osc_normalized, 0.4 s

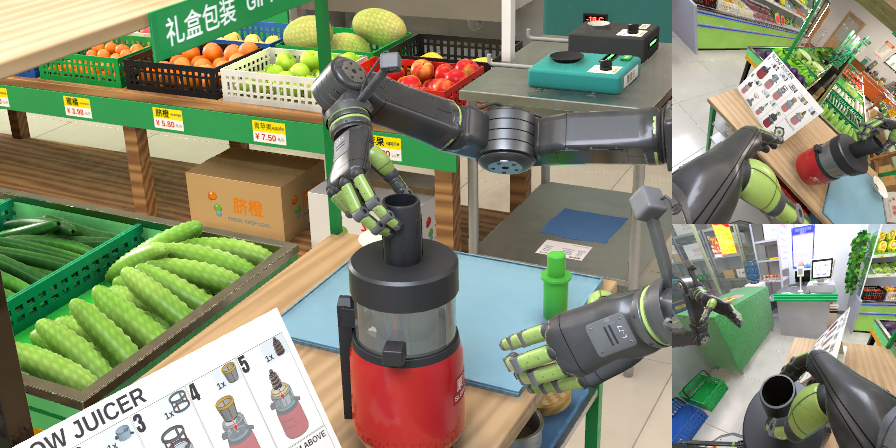R 513 -20 344, -59 28 -75, 43 90 0, 49, tips 15 11 125, 24 75 126, 6 75 126, -10 40 66, -22 39 59. L 333 286 346, 15 -88 -45, -89 -32 32, 96, tips 15 12 123, 21 -106 124, 4 -106 125, -13 -107 122, -28 -104 102. Base. Camera 453 1290 905, 10 -91 -40, -99 -8 -6

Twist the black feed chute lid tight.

[-0.008, -0.016, -0.005, -0.019, -0.006, -0.563, 0.39, 0.018, 0.258, -0.072, -0.013, -0.109, -0.035, -0.003, -0.116, -0.049, 0.000, 0.001, -0.018, 0.005, 0.001, -0.006, 0.000, 0.000, 0.000, 0.000, 0.000, 0.000, -1.00, 0.000, 0.000, 0.000, 0.000, 0.000, 0.000, 0.000, 0.000, 0.000, 0.000, 0.000, 0.000, 0.000, 0.000, 0.000, 0.000, 0.000, 0.000]
